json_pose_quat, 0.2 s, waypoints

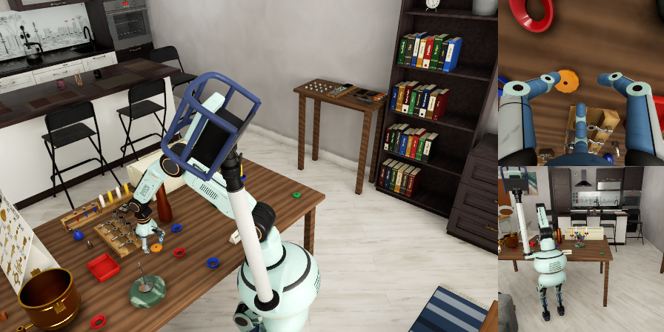R 503 -72 60, 1 -1 -100, 77 64 0, 63, tips 0 -43 146, 32 19 146, -32 19 146. Base. Camera -315 1020 1230, 24 -82 -52, -97 -25 -6
{"arm": {"position": [0.503, -0.072, 0.060], "rotation": [0.006, 0.425, 0.905, -0.005], "gripper": 0.063, "thumb": [0.000, -0.043, 0.146], "index": [0.032, 0.019, 0.146], "middle": [-0.032, 0.019, 0.146]}, "base": [0.000, 0.000, 0.000]}

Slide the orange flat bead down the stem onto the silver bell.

{"arm": {"position": [0.502, -0.101, 0.044], "rotation": [0.005, 0.426, 0.905, -0.001], "gripper": 0.061, "thumb": [0.000, -0.041, 0.146], "index": [0.035, 0.021, 0.146], "middle": [-0.035, 0.021, 0.146]}}
